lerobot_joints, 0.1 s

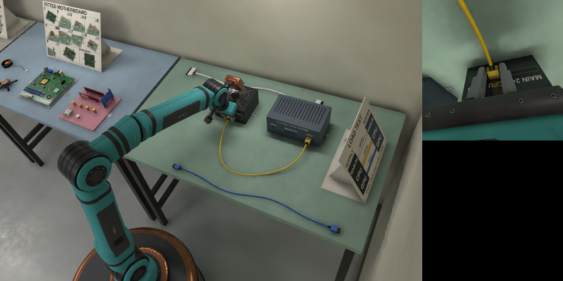R joints -12 4 106 5 52 -16, 735 158 48, 28 13 -95, -43 90 0, 25. Base. Camera 200 -759 1227, 27 57 -78, 80 -58 -15
{"j1.pos": -11.9, "j2.pos": 4.5, "j3.pos": 105.6, "j4.pos": 4.8, "j5.pos": 52.4, "j6.pos": -15.7, "grip.pos": 23, "forward.pos": 0.0, "left.pos": 0.0, "turn_left.pos": 0.0}

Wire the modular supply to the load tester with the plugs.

{"j1.pos": -11.9, "j2.pos": 4.2, "j3.pos": 105.0, "j4.pos": 4.8, "j5.pos": 53.3, "j6.pos": -15.6, "grip.pos": 23, "forward.pos": 0.1, "left.pos": 0.1, "turn_left.pos": 0.0}
